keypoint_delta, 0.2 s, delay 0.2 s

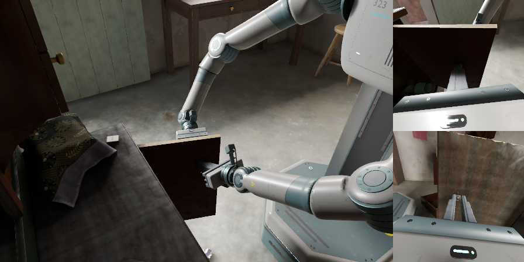R 5 765 759, 19 14 -97, -98 0 -19, 16. L 15 717 699, -50 50 70, 81 0 58, 0. Camera 1268, 0 62 78, 100 0 0

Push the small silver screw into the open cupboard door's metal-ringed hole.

R500521508500466497500466497 L500500500503500502496500497
